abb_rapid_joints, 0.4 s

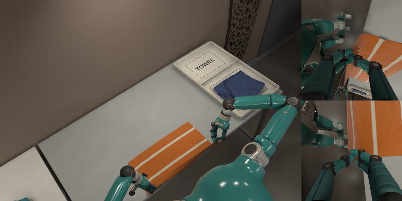R joints 85 108 -56 134 128 -68 45, 327 -237 913, -16 42 -89, 99 0 -17, 0, tips 0 0 142, 12 4 145, -12 4 145. L joints 84 104 -54 136 -56 70 60, 318 221 905, -18 -38 -91, 96 11 -24, 0, tips 0 0 141, 12 -5 145, -12 -1 143. Torso joints 384. Base. Camera -245 495 2367, 55 -32 -77, -57 -82 -7
T_ROB_R: MoveAbsJ [84.7,108.3,-56.0,133.6,127.8,-68.2,44.8], vmax, fine, tool0;
T_ROB_R: g_MoveTo 0.0;
T_ROB_R: Set_thumb [0.0,-0.5,141.6];
T_ROB_R: Set_index [11.5,4.4,145.3];
T_ROB_R: Set_middle [-11.5,4.4,145.2];
T_ROB_L: MoveAbsJ [84.4,103.7,-53.6,136.0,-56.4,70.1,60.2], vmax, fine, tool0;
T_ROB_L: g_MoveTo 0.0;
T_ROB_L: Set_thumb [0.0,-0.2,140.6];
T_ROB_L: Set_index [11.5,-5.1,145.1];
T_ROB_L: Set_middle [-11.5,-1.5,143.2];
Set_torso [383.9];
Set_base [0.0,0.0,0.0];

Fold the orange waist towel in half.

T_ROB_R: MoveAbsJ [87.5,101.3,-53.4,125.6,125.4,-74.2,47.1], vmax, fine, tool0;
T_ROB_R: Set_thumb [0.0,16.5,129.4];
T_ROB_R: Set_index [11.5,-12.4,136.4];
T_ROB_R: Set_middle [-11.5,-11.5,136.6];
T_ROB_L: MoveAbsJ [87.2,98.8,-51.8,130.0,-59.7,74.4,64.4], vmax, fine, tool0;
T_ROB_L: Set_thumb [0.0,-15.5,130.8];
T_ROB_L: Set_index [11.5,11.8,135.9];
T_ROB_L: Set_middle [-11.5,11.5,136.2];
Set_base [0.1,0.0,0.0];
